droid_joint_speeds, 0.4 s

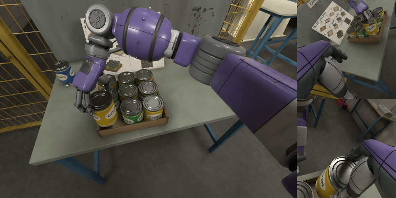R joints 99 12 -74 75 110 -88 -71, 439 70 1028, 0 0 -100, -69 72 0, 75, tips 15 3 125, 24 94 127, 6 93 126, -10 43 56. L joints 144 103 -94 105 -66 90 143, 334 440 1158, 0 0 -100, -71 70 0, 96, tips 15 10 124, 24 -104 125, 6 -105 126, -10 -40 66. Torso joints 469. Base. Head -14 50. Camera 143 -19 1353, 62 -16 -77, -24 -97 0

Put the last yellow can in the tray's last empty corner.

[-0.08, 0.03, -0.02, -0.07, -0.05, 0.01, -0.13, 0.37, 0.004, 0.000, 0.000, 0.000, 0.000, 0.000, 0.000, 0.000, 0.000, 0.000, 0.000, 0.000, 0.00, 0.00, 0.00, 0.00, 0.00, 0.00, 0.00, 0.00, 0.000, 0.000, 0.000, 0.000, 0.000, 0.000, 0.000, 0.000, 0.000, 0.000, 0.000, 0.000, 0.000, 0.000, 0.000, 0.000, 0.00, 0.00]
